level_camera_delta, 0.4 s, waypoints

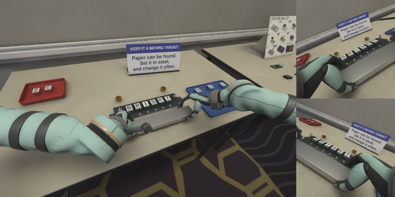R 173 380 317, -39 91 -16, -38 0 92, 41, tips 13 12 105, 20 65 106, 6 65 105. L -27 379 238, 39 91 16, 38 0 -93, 41, tips 13 -10 104, 20 -64 105, 5 -64 105. Base. Head -14 27. Camera 1220, 5 70 71, 100 -7 0

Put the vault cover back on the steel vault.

R484463542500500500485t501520497i499489498m500491498 L480463540499500499485t501479496i499510498m500511497 B500500500 E501500
